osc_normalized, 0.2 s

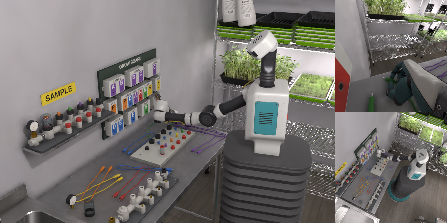R 562 -472 4, 30 -39 -87, -79 -61 0, 1, tips 17 35 106, 20 57 108, 6 44 67, -10 40 60, -21 40 54. Base. Camera 39 1513 975, 24 -88 -40, -96 -26 0

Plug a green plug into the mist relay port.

[-0.048, 0.012, 0.123, 0.000, 0.000, 0.000, 1.00, 0.000, -0.027, 0.016, -0.006, 0.027, 0.015, 0.000, 0.000, -0.017, 0.000, 0.003, -0.010, -0.002, 0.004, -0.012, 0.000, 0.000, 0.000]
